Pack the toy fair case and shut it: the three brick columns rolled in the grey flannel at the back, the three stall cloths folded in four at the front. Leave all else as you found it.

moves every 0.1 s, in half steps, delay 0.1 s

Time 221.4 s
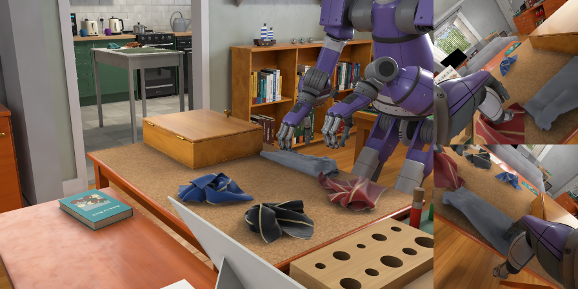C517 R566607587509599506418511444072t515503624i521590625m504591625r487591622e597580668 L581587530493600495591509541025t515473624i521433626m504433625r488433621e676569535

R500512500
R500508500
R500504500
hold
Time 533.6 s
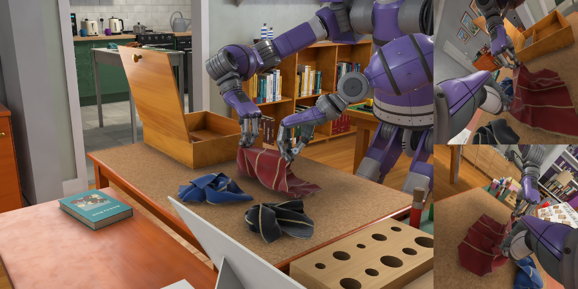C517 R522586532500600500559500419000t511544623i520550626m504557624r488548621e539539614 L546586501483598498592516464000t512456624i522451625m503451626r487453622e639508473

R518516512498496499500 L529516517
R518516512500496500500 L529516517501502498500
R520520513500496500500 L528520516
R522522514500496500500 L526520515
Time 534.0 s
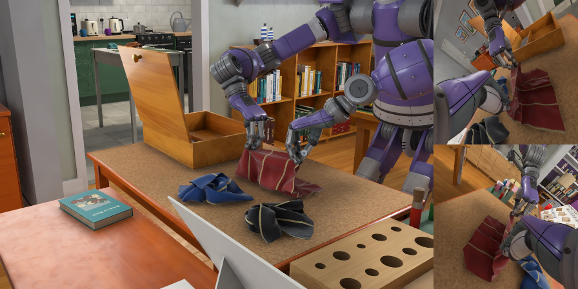C517 R526590534500600500561500421000t510544622i520550626m504557625r488548621e540542618 L552589504484599499592515464000t512456624i522451625m503451626r487453622e644512472

R522524514500496500500 L528524516
R522522514500496500500 L526524515
R520524513 L526526515
R520526513500498500500 L524526514
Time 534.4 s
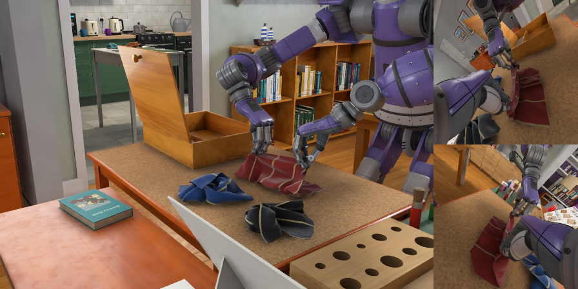C517 R531594537500600499563499422000t510544622i520550626m504557625r488548621e541545622 L557595508484599499592515464000t512456624i522451625m503451626r487453622e648517472

R520528513500498500500e504508515 L523526513
R520530513 L521528512
R518530512498498499500 L518530512
R516532513498498496500 L518532512
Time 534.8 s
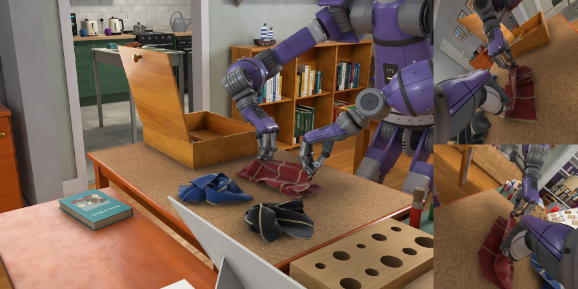C517 R535600540500600499564499423000t510544622i520550625m504557625r488548621e543548625 L562600510484599499592515464000t512456624i522451625m503451626r487453622e651523473

R511532512494498494500 L517532511
R511532512491500492500 L515532510
R509528508490500493500 L510528507
R506520506492500494500 L507520504
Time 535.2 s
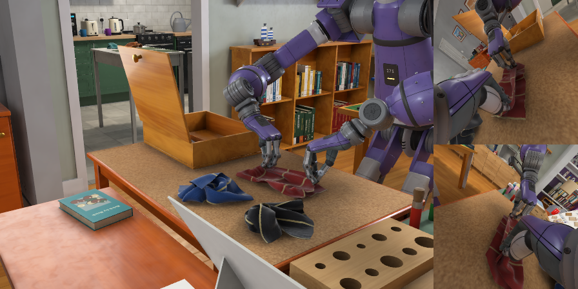C517 R538606542505600494564492423000t510544622i520550625m504557625r488548621e545552628 L564606512484599499592515464000t512456624i522451625m503451626r487453622e653528474

R502512504 L503512502
hold
hold
hold
R502504501 L503504502499500494500
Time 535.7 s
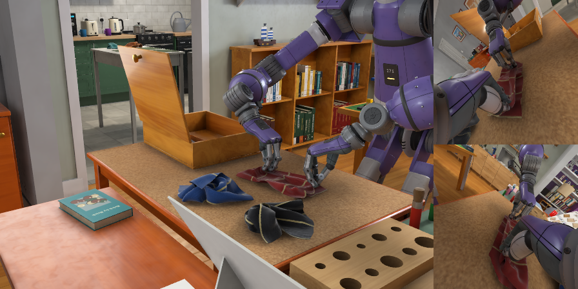C517 R538608542506599492564490424000t510544622i520550625m504557625r488548621e546553628 L565608513484599499592515464000t512456624i522451625m503451626r487453622e653529474

R505508503 L507508504496500488500
R507510504 L507508507496500485500
R507510504 L506508506496500485500
R505508503 L504506505497500491500
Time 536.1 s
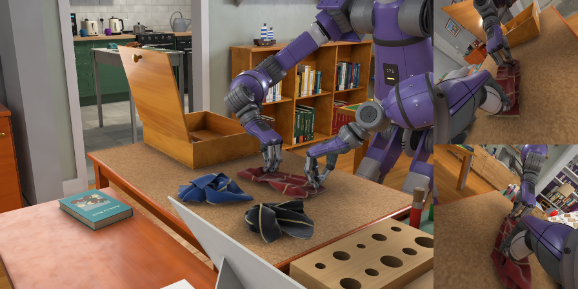C517 R539609542506599492564490424000t510544622i520550625m504557625r488548621e547553629 L566610514493600497593506464000t512456624i522451625m503451626r487453622e650527474

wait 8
R500502500
hold
hold
hold
R499502502t507522490i499482492m500494497
R495502504t506510496i500493497m500500499r499507501
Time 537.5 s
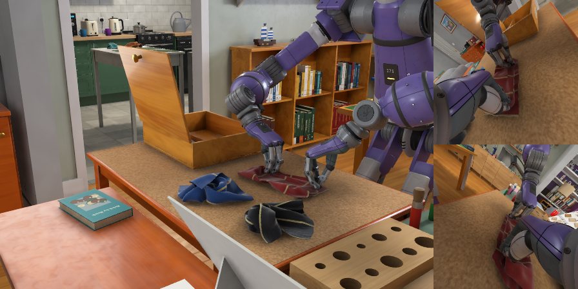C517 R540610543506599492564490424000t510545622i520550625m504557625r488548621e547554629 L566610514494600496593504464000t512456624i522451625m503451626r487453622e649527474

R494500506t505491501i501510500m500508500r499515501
R494500506t505480502i500518501m500512501r500519501
R496500507t505477502i500520500m500512501r501512500
R496500507t502481501i500514499m500506501r501509499
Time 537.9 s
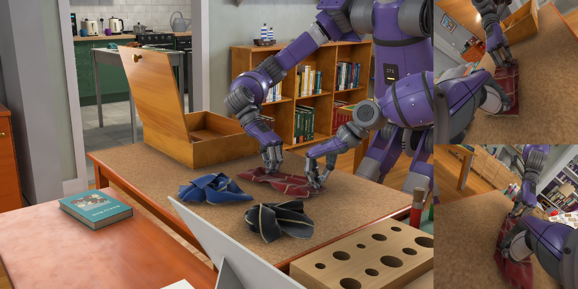C517 R539610544506599492564490424015t515534624i521562626m504566625r487564622e547554630 L566610514494600496593504464000t512456624i522451625m503451626r487453622e649527474

R496500507t501487500i500505499m500502500
R496502507t501490501 L500500500
R494502508i500499500
R493502507i500500501
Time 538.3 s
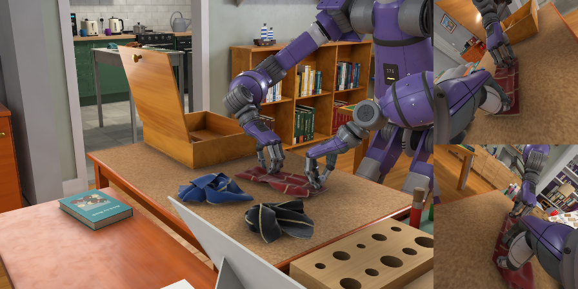C517 R538610545506599492564490424035t516521624i521571625m504570625r488570621e547553631 L566610514494600496593504464000t512456624i522451625m503451626r487453622e649527474

R494502506t500508499i500496499m500498499r500495500
R494502506t500518497i500491498m500496499
R494502508t501526494i499485496m500493498
R494502508
